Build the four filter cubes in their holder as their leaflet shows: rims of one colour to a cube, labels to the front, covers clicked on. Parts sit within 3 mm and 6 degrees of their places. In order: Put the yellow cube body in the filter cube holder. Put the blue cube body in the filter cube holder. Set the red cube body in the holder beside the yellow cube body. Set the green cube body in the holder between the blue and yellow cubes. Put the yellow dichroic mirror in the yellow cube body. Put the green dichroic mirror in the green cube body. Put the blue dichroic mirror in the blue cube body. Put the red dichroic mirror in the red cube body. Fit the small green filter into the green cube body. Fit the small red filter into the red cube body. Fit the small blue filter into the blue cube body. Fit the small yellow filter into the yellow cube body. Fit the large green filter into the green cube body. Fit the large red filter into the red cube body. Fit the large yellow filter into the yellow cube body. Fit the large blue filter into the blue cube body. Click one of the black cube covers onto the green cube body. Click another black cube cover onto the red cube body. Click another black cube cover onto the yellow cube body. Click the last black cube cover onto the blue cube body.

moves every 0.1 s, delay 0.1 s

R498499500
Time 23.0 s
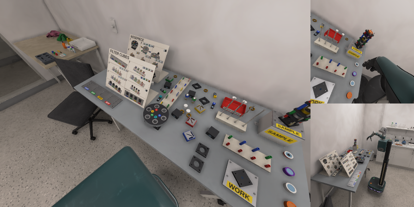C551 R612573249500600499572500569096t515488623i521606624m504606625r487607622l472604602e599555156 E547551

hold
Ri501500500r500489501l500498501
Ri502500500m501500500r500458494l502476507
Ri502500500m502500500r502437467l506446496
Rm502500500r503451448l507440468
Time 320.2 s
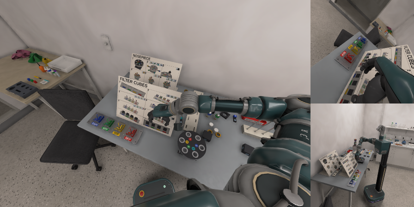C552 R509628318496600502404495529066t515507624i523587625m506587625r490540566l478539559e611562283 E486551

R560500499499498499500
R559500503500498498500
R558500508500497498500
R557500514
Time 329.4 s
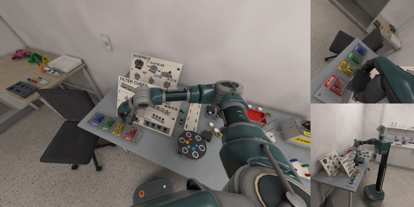C552 R456628327501600500405501533046t514516624i523577625m506577625r490543556l478542551e560574320 E486551

R443499516500502501500
R444501517
R445506517501502500500
R447514517501502500500
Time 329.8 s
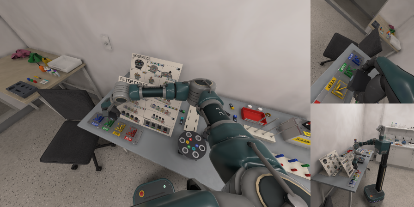C552 R434629334501600499406501535046t514516624i523577625m506577625r490543556l478542551e538576323 E486551

R455527514e454512493
R466536510501502501500e462515491
R481538506
R492532502
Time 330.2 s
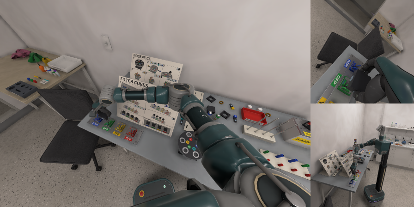C552 R419641338501600500407501537046t514516624i523577625m506577625r490543556l478542551e523581320 E486551

R500520501
hold
hold
hold
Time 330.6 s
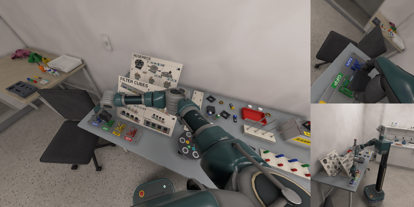C552 R419646339500600500407500537046t514516624i523577625m506577625r490543556l478542551e522584319 E486551

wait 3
R500500499
Rt504537489
hold
hold
R500503497501501500500
R501506495502502501500
R501510495
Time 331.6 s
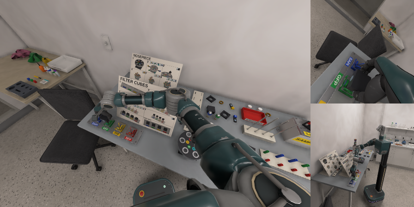C552 R419647339500600501407500538046t514516624i523577625m506577625r490543556l478542551e522585318 E486551

R501512496502501501500
R500514497503501502500
R500515496504500502500
R501514496
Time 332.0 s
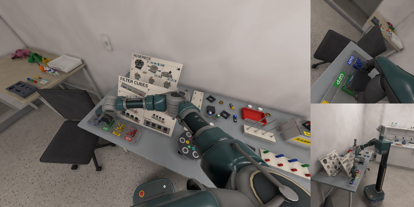C552 R419652338497600504408496539046t514516624i523577625m506577625r490543556l478542551e523589317 E486551

R501512498
R500509499
R499506499
R499503498
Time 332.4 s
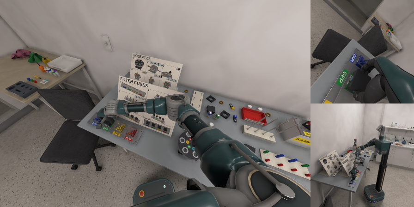C552 R419657338497600506408495539046t514516624i523577625m506577625r490543556l478542551e523591316 E486551

R500502498
hold
hold
R500501500
R499501501
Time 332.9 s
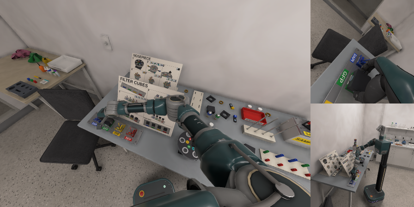C552 R419657338497600506408495539046t514516624i523577625m506577625r490543556l478542551e523591316 E486551

R498501502
R498501503
R499502502498500499500
R499502501496500498500
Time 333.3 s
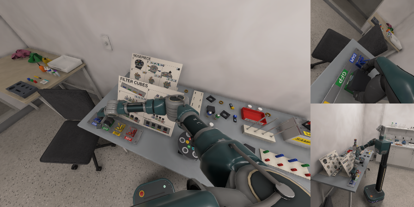C552 R419657339497600506408495539046t514516624i523577625m506577625r490543556l478542551e522591316 E486551

R499501499495500498500
R500503498496500498500
R500506498497500499500e496498500
R501509498
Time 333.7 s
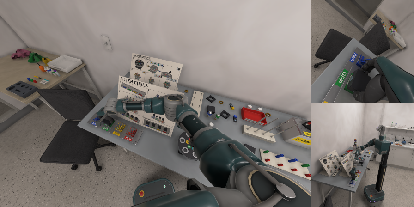C552 R419658339499600499408500539046t514516624i523577625m506577625r490543556l478542551e520590316 E486551

R501511498
R501513498
R501515498
R501515498
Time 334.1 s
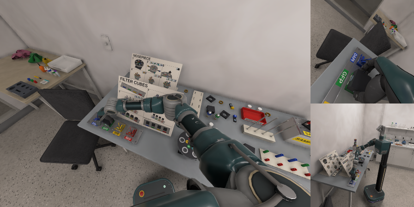C551 R418658340499600499408499539046t514516624i523577625m506577625r490543556l478542551e519590317 E486551

hold
hold
R501510497
R502507497
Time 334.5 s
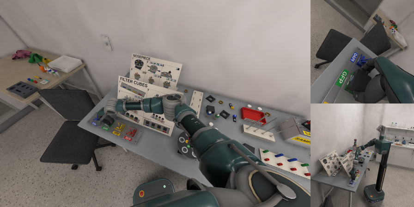C551 R418658340499600499408499539046t514516624i523576625m506576624r490543556l478542551e518590317 E486551

R501504497
R501502497
R501501497
hold
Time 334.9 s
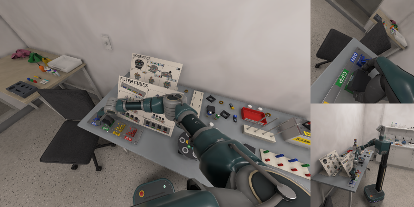C552 R419658339499600499408500539046t514516624i523576625m506577625r490543556l478542551e520590316 E486551

R501502497
hold
hold
R500499499500500500500
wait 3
Rt503535490i499482496m500483495
Rt501516498i500492499m500492499
Rt500499500i499500500m499500500
Rt500499500i499501500m500501500
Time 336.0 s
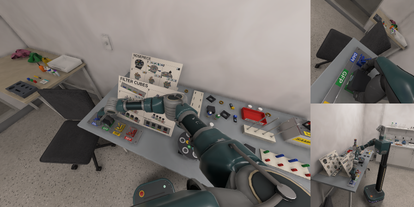C552 R419658339499600499408500539047t514515624i524577625m506577625r490543556l478542551e520590316 E486551

R500500498t500499500i500502500m500502500
Rt500499500i500502500m500502500
Rt500497500i500504500m500504500
Rt501492500i500509500m500509500r500498503l501498503
